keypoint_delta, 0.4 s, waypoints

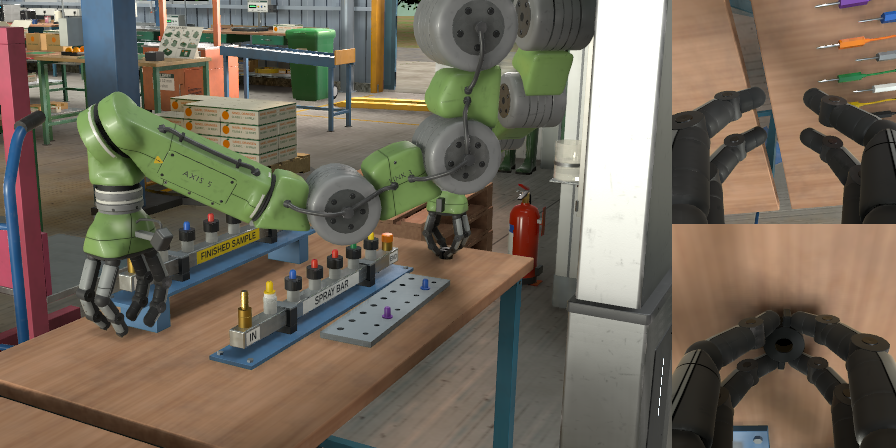R 263 612 2086, 0 100 0, 87 0 -49, 7, tips 19 -10 148, 18 13 146, -18 10 148, -18 -12 146. L -277 429 1137, 0 100 0, -63 0 -77, 28, tips 18 22 147, 18 -22 146, -18 -22 147, -18 22 147. Base. Camera 633, 0 26 97, 100 0 0

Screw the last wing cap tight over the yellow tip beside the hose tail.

R501498500504500497492501504t499514494i500483494m500479490r500517493 L500500501497499495503500503t500501500i500501500m500500499r500500499 B500500500
